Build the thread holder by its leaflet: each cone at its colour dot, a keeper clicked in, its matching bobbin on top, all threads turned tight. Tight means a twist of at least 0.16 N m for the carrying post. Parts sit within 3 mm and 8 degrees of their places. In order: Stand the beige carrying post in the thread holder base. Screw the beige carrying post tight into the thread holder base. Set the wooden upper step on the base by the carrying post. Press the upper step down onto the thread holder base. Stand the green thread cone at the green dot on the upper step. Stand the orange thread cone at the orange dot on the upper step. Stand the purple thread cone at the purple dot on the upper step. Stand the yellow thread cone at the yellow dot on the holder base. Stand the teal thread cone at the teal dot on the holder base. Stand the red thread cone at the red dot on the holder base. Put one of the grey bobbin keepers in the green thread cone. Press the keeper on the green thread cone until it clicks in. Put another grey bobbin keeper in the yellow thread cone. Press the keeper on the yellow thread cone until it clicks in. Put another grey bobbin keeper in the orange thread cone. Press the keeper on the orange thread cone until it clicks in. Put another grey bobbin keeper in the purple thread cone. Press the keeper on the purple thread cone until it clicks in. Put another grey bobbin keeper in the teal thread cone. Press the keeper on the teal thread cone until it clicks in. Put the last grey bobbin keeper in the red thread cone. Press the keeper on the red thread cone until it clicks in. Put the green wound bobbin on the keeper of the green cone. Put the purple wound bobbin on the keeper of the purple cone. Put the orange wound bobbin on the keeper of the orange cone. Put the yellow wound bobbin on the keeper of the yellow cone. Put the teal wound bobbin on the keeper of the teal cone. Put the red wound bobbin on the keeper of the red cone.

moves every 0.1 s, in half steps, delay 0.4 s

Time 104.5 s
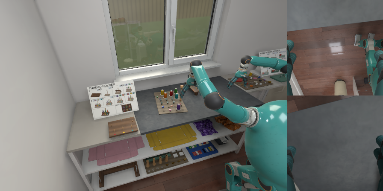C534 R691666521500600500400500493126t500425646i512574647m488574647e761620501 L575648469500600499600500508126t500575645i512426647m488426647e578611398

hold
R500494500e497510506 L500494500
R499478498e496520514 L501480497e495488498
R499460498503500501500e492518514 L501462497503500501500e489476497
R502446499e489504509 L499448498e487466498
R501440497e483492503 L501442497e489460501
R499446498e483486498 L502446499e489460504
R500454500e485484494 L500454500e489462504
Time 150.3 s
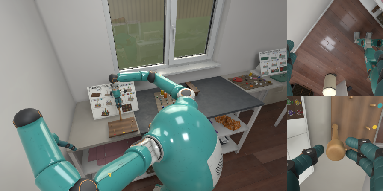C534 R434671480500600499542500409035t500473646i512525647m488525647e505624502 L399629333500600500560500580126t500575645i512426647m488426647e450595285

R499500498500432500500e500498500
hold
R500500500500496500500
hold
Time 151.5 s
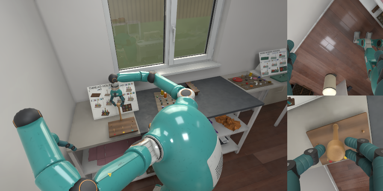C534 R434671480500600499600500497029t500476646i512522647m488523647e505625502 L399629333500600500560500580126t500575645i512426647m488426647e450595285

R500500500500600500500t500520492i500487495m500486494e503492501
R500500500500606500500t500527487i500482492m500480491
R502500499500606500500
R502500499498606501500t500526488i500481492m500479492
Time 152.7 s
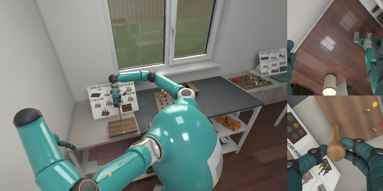C534 R435671480500600501469501405019t500481645i512517646m488518646e505623502 L399629333500600500560500580126t500575645i512426647m488426647e450595285

R498500501498606501500
R498498501500606500500
R498500501500606500500
R498500501500606500500e502490499
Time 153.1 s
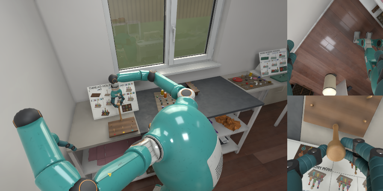C534 R435671480500600501411501454019t500481645i512517646m488518646e505622501 L399629333500600500560500580126t500575645i512426647m488426647e450595285

R499498503500606500500
R499498503500606500500
R499500503500608500500
R501500502500608500500e502488499
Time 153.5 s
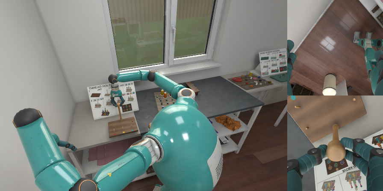C534 R435671480501600500405500531019t500481645i512517646m488518646e505621501 L399629333500600500560500580126t500575645i512426647m488426647e450595285

R501500502500606500500
R501500502500606500500
R501498502500606500500
R501500502500606500500
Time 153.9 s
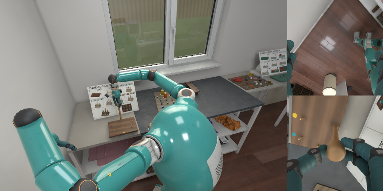C534 R434671480501600500446500584019t500481645i512517646m488518646e505620501 L399629333500600500560500580126t500575645i512426647m488426647e450595285

R501500502500598500500e504488500
R503498501500562500500
R503498501500522500500
hold
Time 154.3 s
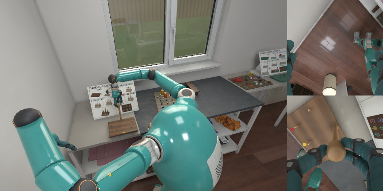C534 R434671480500600500532500595019t500481645i512517646m488518646e505618501 L399629333500600500560500580126t500575645i512426647m488426647e450595285

hold
R503500501500496500500t500514495i500490496m500489496
R503500501500484500500t500501500i500499500m500499500
R502500499500450500500t500499500i500501500m500501500
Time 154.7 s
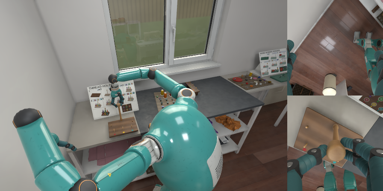C534 R434671480500600500571500570019t500481645i512517646m488518646e506616501 L399629333500600500560500580126t500575645i512426647m488426647e450595285

R502500499500416500500t500498500i500503500m500503500
R502500499500396500500t500498499i500504500m500504500
R502500499500388500500t500496499i500506500m500506500e497504499
R501500497500386500500t500495500
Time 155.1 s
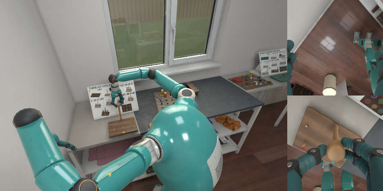C534 R434671480500600500565500576022t500479646i512518647m488518647e506616501 L399629333500600500560500580126t500575645i512426647m488426647e450595285

R499500498500386500500t500497500
R500502500500386500500
R501500502501386502500i500501500e502506503
R501500502500386500500
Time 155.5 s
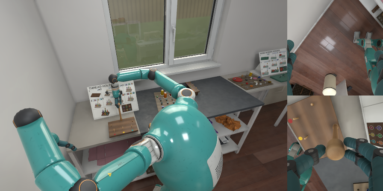C534 R435671480500600499493501600031t500475645i512523647m488523647e506618501 L399629333500600500560500580126t500575645i512426647m488426647e450595285

R500498500500386500500
R500500500500386500500e500502500
R500502500500386500500
R498498501499386503500
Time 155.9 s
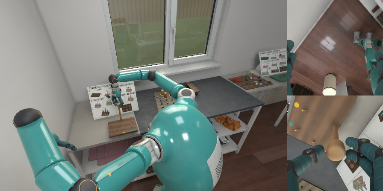C534 R435671480500600500421500561035t500473645i512525647m488525647e505620501 L399629333500600500560500580126t500575645i512426647m488426647e450595285

R500500500498386501500
R500500500500386500500e500502500
R500502500501386502500
R500500500501386502500
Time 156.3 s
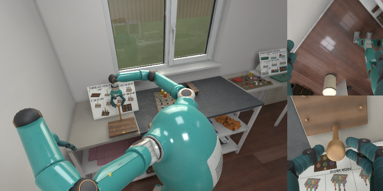C534 R435671480501600500402500481035t500473645i512525647m488525647e505621501 L399629333500600500560500580126t500575645i512426647m488426647e450595285

R500500500500386500500
R498500501500386500500e499500498
R498500501501386502500
R500498500501386502500
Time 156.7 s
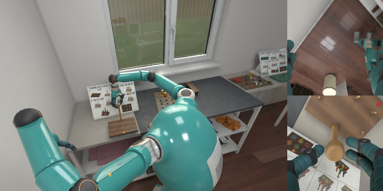C534 R435671480500600499449499414035t500473645i512525647m488525647e505623502 L399629333500600500560500580126t500575645i512426647m488426647e450595285

R502500499500386500500
R499500498500386500500e499500498
R499500498501386502500
R500500500501386502500
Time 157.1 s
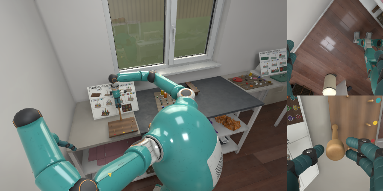C534 R434671480500600500531500405035t500473645i512525647m488525647e505624502 L399629333500600500560500580126t500575645i512426647m488426647e450595285

R500502500500394500500
R500500500500434500500
R500498500500476500500
hold
